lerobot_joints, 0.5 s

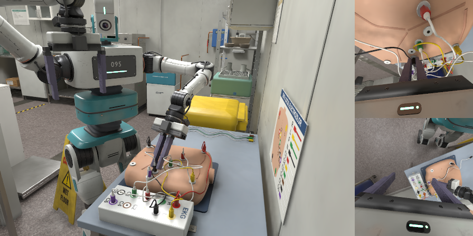R joints -22 137 47 107 135 -90 46, 369 -240 373, 0 0 -100, 0 100 0, 128. L joints 87 28 -103 97 89 -41 -6, 486 -44 100, 15 -55 -82, 97 26 0, 14. Torso joints 379. Base. Camera 1048 -482 538, -68 65 -34, 68 73 3
{"right_j1.pos": -21.8, "right_j2.pos": 136.5, "right_j3.pos": 47.2, "right_j4.pos": 107.5, "right_j5.pos": 135.0, "right_j6.pos": -90.2, "right_j7.pos": 45.7, "right_grip.pos": 100, "left_j1.pos": 87.0, "left_j2.pos": 27.6, "left_j3.pos": -102.8, "left_j4.pos": 97.4, "left_j5.pos": 89.1, "left_j6.pos": -41.3, "left_j7.pos": -6.2, "left_grip.pos": 11, "t1.pos": 378.5, "forward.pos": 0.0, "left.pos": 0.0, "turn_left.pos": 0.0}

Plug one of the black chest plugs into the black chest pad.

{"right_j1.pos": -21.8, "right_j2.pos": 136.6, "right_j3.pos": 47.3, "right_j4.pos": 107.3, "right_j5.pos": 135.1, "right_j6.pos": -90.3, "right_j7.pos": 45.6, "right_grip.pos": 100, "left_j1.pos": 86.7, "left_j2.pos": 27.4, "left_j3.pos": -102.9, "left_j4.pos": 97.4, "left_j5.pos": 88.2, "left_j6.pos": -41.6, "left_j7.pos": -5.4, "left_grip.pos": 0, "t1.pos": 377.6, "forward.pos": -0.1, "left.pos": 0.1, "turn_left.pos": 0.0}
